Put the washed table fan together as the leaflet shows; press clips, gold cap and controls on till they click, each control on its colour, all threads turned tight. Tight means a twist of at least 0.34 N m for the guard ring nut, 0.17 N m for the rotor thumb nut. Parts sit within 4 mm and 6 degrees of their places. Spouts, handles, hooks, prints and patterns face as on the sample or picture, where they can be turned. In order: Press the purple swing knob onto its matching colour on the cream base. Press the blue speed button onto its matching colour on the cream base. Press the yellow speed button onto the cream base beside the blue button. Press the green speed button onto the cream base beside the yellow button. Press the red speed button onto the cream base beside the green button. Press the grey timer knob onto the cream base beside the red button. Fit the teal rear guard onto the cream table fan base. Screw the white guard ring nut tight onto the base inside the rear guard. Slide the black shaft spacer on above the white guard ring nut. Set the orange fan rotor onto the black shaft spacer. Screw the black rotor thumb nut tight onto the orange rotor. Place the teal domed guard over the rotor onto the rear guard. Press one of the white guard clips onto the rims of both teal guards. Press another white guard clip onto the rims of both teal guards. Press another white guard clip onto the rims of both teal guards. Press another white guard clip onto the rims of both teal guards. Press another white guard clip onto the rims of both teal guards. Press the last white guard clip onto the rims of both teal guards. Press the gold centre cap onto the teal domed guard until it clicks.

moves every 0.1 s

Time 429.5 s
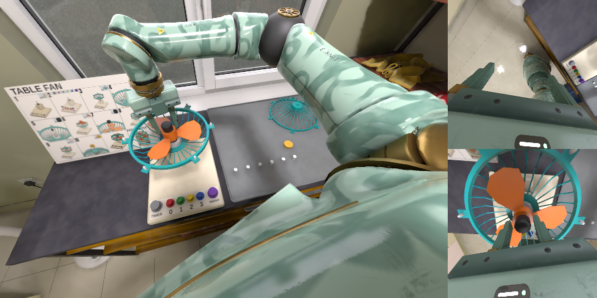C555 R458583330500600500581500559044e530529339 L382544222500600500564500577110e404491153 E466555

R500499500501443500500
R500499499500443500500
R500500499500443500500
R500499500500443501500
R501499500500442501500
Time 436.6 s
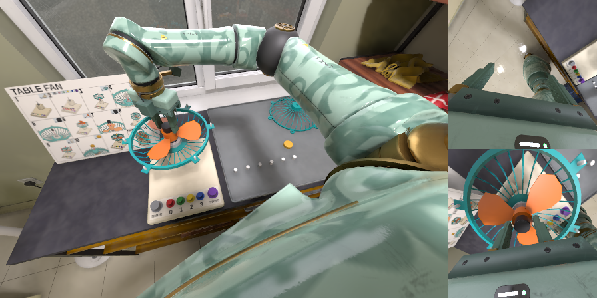C555 R458584330500600500597500474044e529535340 L382545222500600500564500577110e404492153 E466555

R500499499500448500500
R500499500500448500500
R500499501500448500500
R500500500500452500500
R500500500500469500500
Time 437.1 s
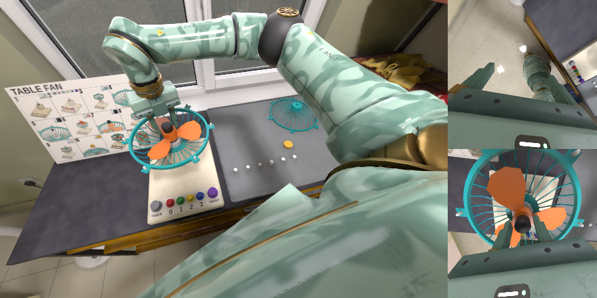C555 R458584330500600500581500558044e529529339 L382545222500600500564500577110e404492153 E466555

hold
R501499499500498501500
R501499499500500501460
R501499500500500500460
R500499500500501500465
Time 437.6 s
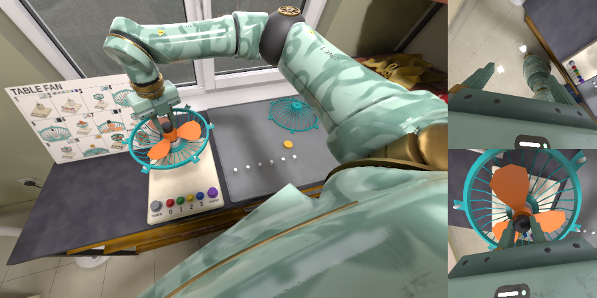C555 R458584330500600500578500562030e530529339 L381545222500600500564500577110e404492153 E466555

hold
hold
R500500500
R500501500500502500500
R500501500500515500500
R500501500500530500500e499510501
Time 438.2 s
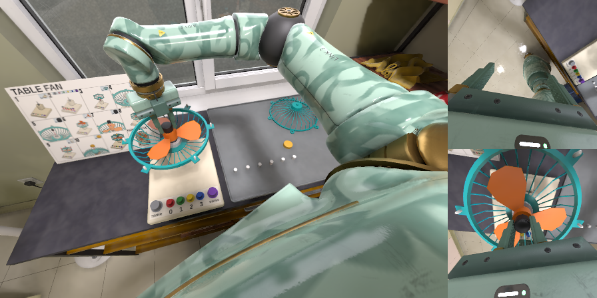C555 R458584330500600500586500550030e530529339 L381545222500600500564500577110e404492153 E466555

R500501500500537500500
R500501500500539500500
R500501500500540500500
R500501500499537500500
R500501500499523500500
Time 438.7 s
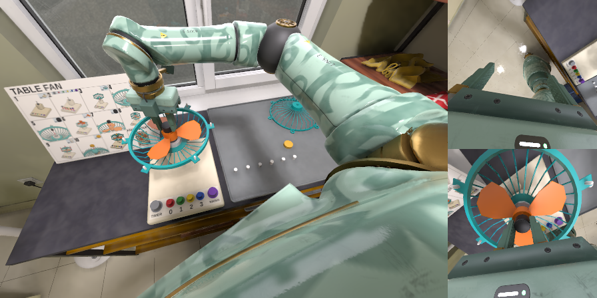C555 R458584330500600500599500487030e530533340 L382544222500600500564500577110e404491153 E466555

hold
R500501500500502500500
hold
hold
R500501500499523500500
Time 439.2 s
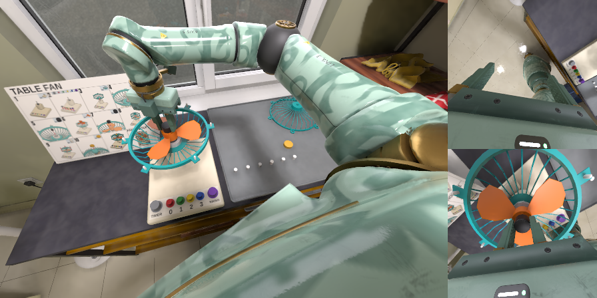C555 R458584330500600500598500481030e530534340 L382544222500600500564500577110e404491153 E466555

R500501500499542500500
R500501500500534500500
hold
R500500500499503500500
hold
hold
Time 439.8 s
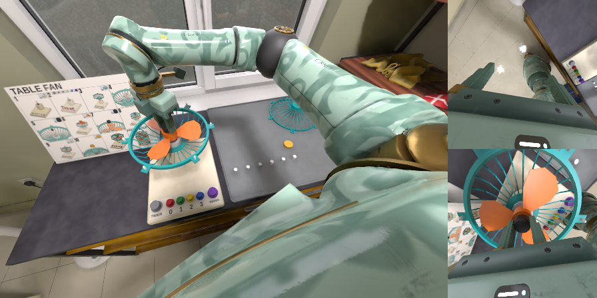C555 R458584330500600500584500446030e529536340 L382544222500600500564500577110e404491153 E466555

R500500500500502500514
hold
hold
hold
hold
hold
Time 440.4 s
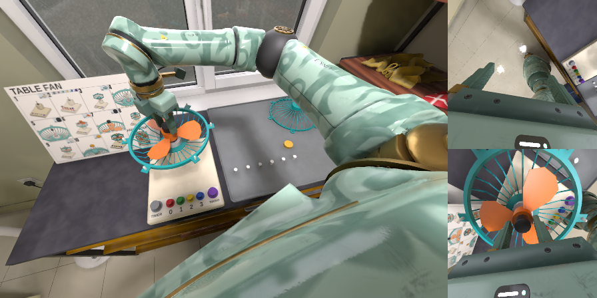C555 R458584330500600500584500445044e529536340 L382544222500600500564500577110e404491153 E466555

R501490500
R501480500
R500474500
R500476499
R500484500
